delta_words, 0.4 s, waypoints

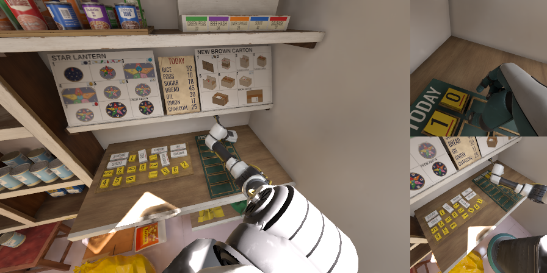R 151 609 694, -9 88 46, 97 -2 22, 24, tips 15 20 124, 15 73 125, 7 44 71, -10 40 63, -21 39 56. Base. Head -45 40. Camera 660, 0 65 76, 100 0 0

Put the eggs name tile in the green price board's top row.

R left 12 up 11 near 64 ccw 7 open 1t500500500i500499500m500499503r500500503l500500503 B500500500
